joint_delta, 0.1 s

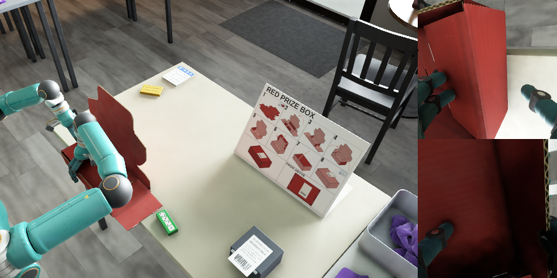R joints 125 43 -75 96 106 -90 -88, 461 7 828, -14 4 -99, -97 18 14, 89, tips 0 -53 148, 12 54 147, -12 53 147. L joints 82 62 -25 112 93 -89 -36, 510 120 855, 9 -50 -86, 16 86 -48, 88, tips 0 51 146, 12 -59 147, -12 -49 146. Torso joints 305. Base. Camera 163 -921 1913, 49 50 -72, 73 -68 2

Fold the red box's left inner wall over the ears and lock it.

R482495497481515500482497t500502501i500500500m500499500 L527489478483503472525499t500498500i500501500m500500500 B500500500
